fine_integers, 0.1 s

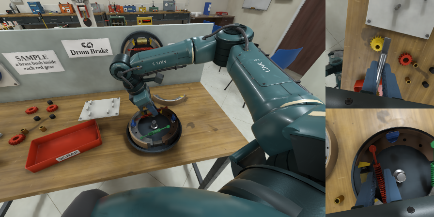R 438 -183 90, -12 -39 -91, -95 30 -1, 17. L 544 392 154, 0 0 -100, 96 -30 0, 10. Base. Head -29 43. Camera 102 -40 436, 65 -35 -68, -48 -88 0
43767,-18325,9030,16434,-22439,3589,1674,54379,39218,15379,-25277,-18620,53,1020,0,0,0,-4978,7457

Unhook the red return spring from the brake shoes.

43822,-18013,9630,16431,-22437,3600,2573,54366,39243,15363,-25279,-18624,58,0,-1,-1,0,-4960,7457
